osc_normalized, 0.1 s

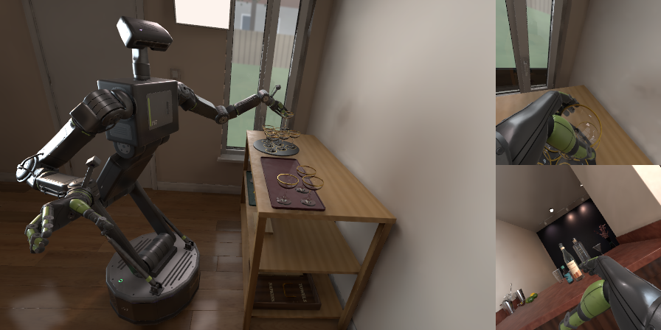R 314 -572 1032, 95 -30 -12, -23 -89 40, 96, tips 15 -12 123, 21 106 124, 4 106 125, -13 107 122, -28 104 102. L 535 753 1065, 78 10 -62, 13 -99 1, 82, tips 15 3 125, 21 -97 126, 3 -91 125, -12 -89 122, -28 -91 109. Base. Camera 729 -840 1386, -24 88 -42, 95 30 9

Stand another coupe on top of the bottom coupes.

[0.000, 0.000, 0.000, 0.000, 0.000, 0.000, -1.00, 0.000, 0.000, 0.000, 0.000, 0.000, 0.000, 0.000, 0.000, 0.000, 0.000, 0.000, 0.000, 0.000, 0.000, 0.000, 0.021, 0.011, -0.027, 0.000, 0.000, 0.000, -0.38, -0.012, 0.003, 0.004, 0.000, 0.000, 0.000, 0.000, 0.000, 0.000, 0.000, 0.000, 0.000, 0.000, 0.000, 0.000, 0.000, 0.000, 0.000]
